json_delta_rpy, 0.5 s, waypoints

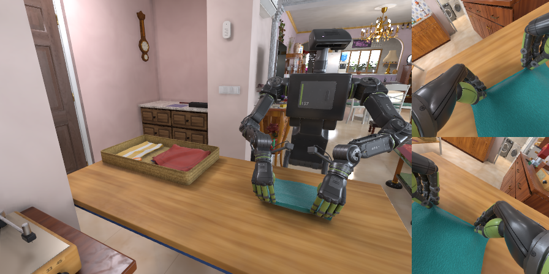R 646 -104 841, 1 26 -96, 100 7 3, 0, tips 16 40 126, 22 52 126, 4 49 127, -13 47 122, -28 49 109. L 647 39 838, 0 -26 -97, -100 6 -2, 0, tips 14 -35 125, 21 -50 125, 4 -49 126, -12 -47 122, -27 -49 110. Base. Camera 1334 -21 1295, -85 -44 -31, -46 89 -1

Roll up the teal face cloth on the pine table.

{"right": {"position": {"x": 9.7, "y": -0.6, "z": 0.4}, "rotation": {"roll": -0.1, "pitch": -0.1, "yaw": -0.1}, "thumb": {"thumb_x": 0.6, "thumb_y": 14.1, "thumb_z": -4.5}, "index": {"index_x": -1.4, "index_y": -8.2, "index_z": -2.7}, "middle": {"middle_x": 0.1, "middle_y": -4.8, "middle_z": -2.6}, "ring": {"ring_x": 0.0, "ring_y": 0.2, "ring_z": 0.0}, "little": {"little_x": 0.1, "little_y": 0.3, "little_z": 0.0}}, "left": {"position": {"x": 9.5, "y": 0.8, "z": 0.8}, "rotation": {"roll": 0.0, "pitch": -0.1, "yaw": 0.1}, "thumb": {"thumb_x": 1.2, "thumb_y": -12.9, "thumb_z": -3.8}, "index": {"index_x": -0.4, "index_y": 5.9, "index_z": -1.7}, "middle": {"middle_x": 0.4, "middle_y": 2.7, "middle_z": -1.1}, "ring": {"ring_x": 0.0, "ring_y": 0.1, "ring_z": 0.0}, "little": {"little_x": -0.3, "little_y": -0.4, "little_z": 0.0}}, "base": {"forward": -0.1, "left": 0.1, "turn_left": 0.0}}
